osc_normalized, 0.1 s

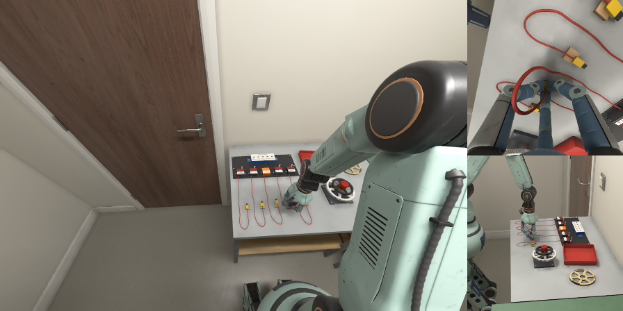R 342 -77 27, 0 0 -100, 100 -1 0, 3, tips 0 -9 146, 8 6 146, -7 5 145. Base. Camera 51 205 688, 67 -4 -74, -6 -100 0

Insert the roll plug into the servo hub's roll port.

[0.006, 0.000, 0.039, 0.000, 0.000, 0.000, 1.00, 0.000, 0.000, 0.000, 0.000, 0.000, 0.000, 0.000, 0.000, 0.000, 0.000, 0.000, 0.000]
